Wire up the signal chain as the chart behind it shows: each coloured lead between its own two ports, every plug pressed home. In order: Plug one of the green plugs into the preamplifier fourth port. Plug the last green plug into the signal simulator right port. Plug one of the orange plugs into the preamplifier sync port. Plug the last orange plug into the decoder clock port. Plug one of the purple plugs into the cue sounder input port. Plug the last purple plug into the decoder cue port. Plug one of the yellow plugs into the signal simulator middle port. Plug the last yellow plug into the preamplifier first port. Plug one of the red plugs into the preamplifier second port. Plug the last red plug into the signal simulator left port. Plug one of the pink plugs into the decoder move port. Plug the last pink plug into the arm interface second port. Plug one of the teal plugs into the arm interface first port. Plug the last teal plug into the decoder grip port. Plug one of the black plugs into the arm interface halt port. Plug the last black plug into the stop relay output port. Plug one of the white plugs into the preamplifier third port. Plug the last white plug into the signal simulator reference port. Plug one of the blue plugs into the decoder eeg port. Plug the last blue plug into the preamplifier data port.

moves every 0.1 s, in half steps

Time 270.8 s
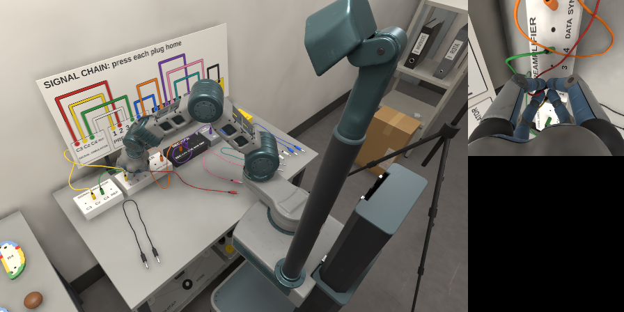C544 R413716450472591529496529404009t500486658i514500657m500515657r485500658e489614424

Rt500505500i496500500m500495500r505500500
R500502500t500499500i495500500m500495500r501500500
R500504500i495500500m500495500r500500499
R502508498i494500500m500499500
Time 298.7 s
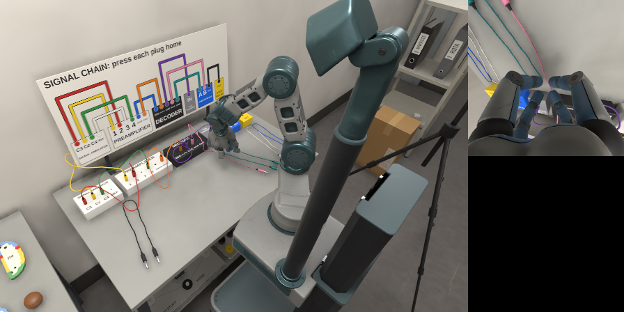C544 R504714484510593535402504520023t500479657i520500657m500521657r479500657e541602441

R542504492500602502500r499500501
R544506493504602499500
R544506493507602495500
R544506493512602492500
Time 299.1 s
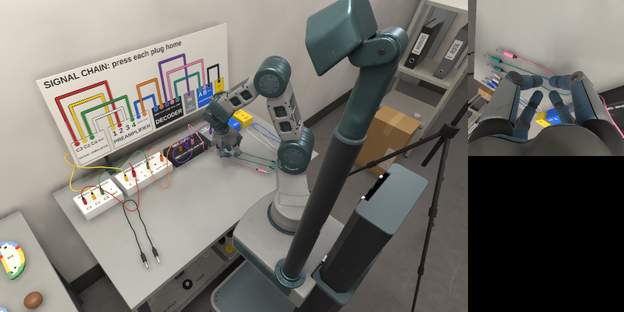C544 R514715482532592521442502581024t500479657i521500657m500521657r478500658e536604445

R547506491517600489500
R547508491521600486500
R549508492524598483500
R551510492527596479500e481526533
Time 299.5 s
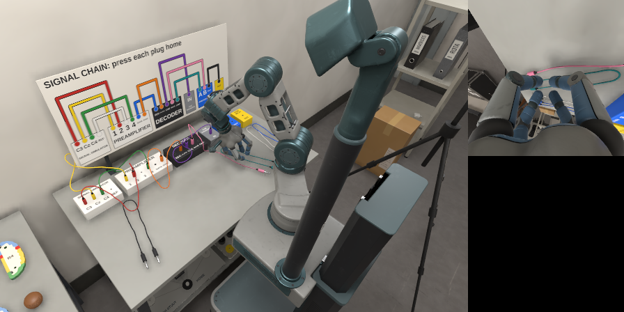C544 R524716480550587503511490599024t500479657i521500657m500521657r478500658e530607450

R555512493529596477500
R561516492532594472500
R566518489531588470500
R564520489526568475500
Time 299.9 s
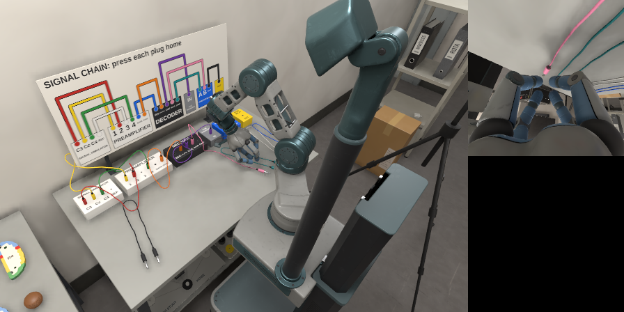C544 R537719477562577483565463566024t500479657i521500657m500521657r478500658e527613458

R557520489518544481500
R536512493510522490500
R513504497
R502500498
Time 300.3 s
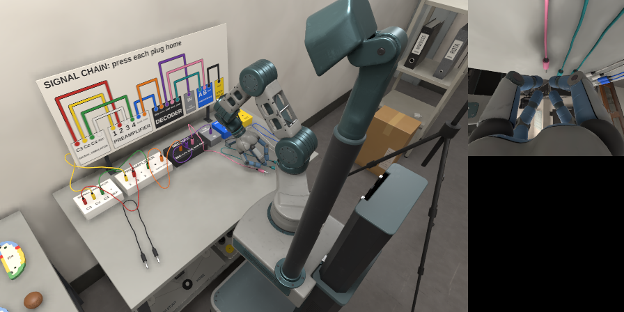C544 R545722475564573476573452548024t500479657i521500657m500521657r478500658e528614462

R500500500500500500500
hold
R500500500
hold
